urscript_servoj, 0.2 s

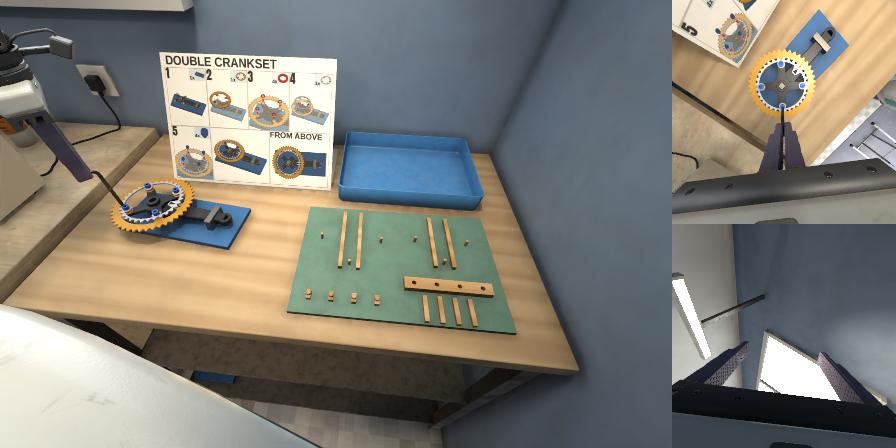R joints 167 -6 147 9 88 57 -125, 385 -15 1883, 63 71 32, 44 2 -90, 128. L joints 89 88 -76 77 -93 103 -40, 361 631 1025, -1 0 -100, -48 -88 0, 5. Torso joints 391. Base. Head 22 48. Camera 143 30 1359, 62 26 -74, 38 -92 0
servoj([2.9177, -0.1118, 2.5725, 0.1507, 1.5420, 1.0004, -2.1768]) # right
rq_move(0) # right
servoj([1.5604, 1.5357, -1.3350, 1.3358, -1.6307, 1.7978, -0.7065]) # left
rq_move(246) # left
set_torso([0.391])
set_base([0.000, 0.000, 0.0000])
set_head([0.3915, 0.8361])

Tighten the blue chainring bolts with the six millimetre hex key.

servoj([1.5507, 1.5412, -1.3404, 1.3433, -1.6227, 1.7783, -0.7078]) # left
rq_move(253) # left
set_base([0.000, 0.000, 0.0004])
